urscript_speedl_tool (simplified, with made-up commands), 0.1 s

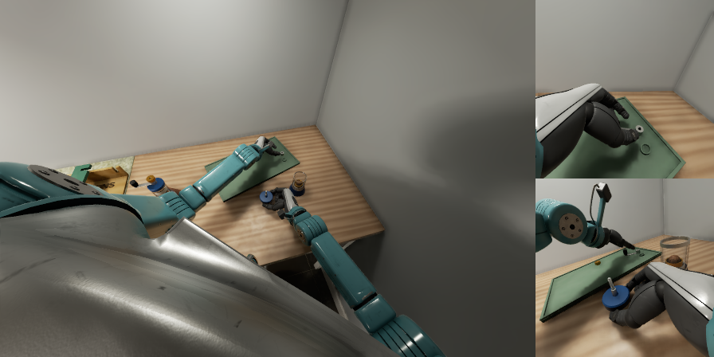R 2 591 335, -77 58 28, 35 0 94, 21, tips 16 22 124, 16 70 125, 6 45 63. L 35 558 563, 71 65 26, 34 0 -94, 15, tips 15 -25 124, 15 -68 126, 6 -43 74. Base. Head 30 54. Camera 606, 0 81 59, 100 0 0

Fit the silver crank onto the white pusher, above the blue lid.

right: speedl(in_tool([0.000, 0.000, 0.000, 0.00, 0.00, 0.00]), a=5)
right: rq_move(240)
right: set_thumb([0.000, 0.000, 0.000])
right: set_index([0.000, 0.000, 0.000])
right: set_middle([0.000, 0.000, 0.000])
left: speedl(in_tool([-0.012, 0.004, 0.097, 0.00, 0.00, 0.00]), a=5)
left: rq_move(214)
left: set_thumb([0.000, 0.000, 0.000])
left: set_index([0.000, 0.000, 0.000])
left: set_middle([0.000, 0.000, 0.000])
set_base([0.000, 0.000, 0.00])
set_head([0.00, 0.00])
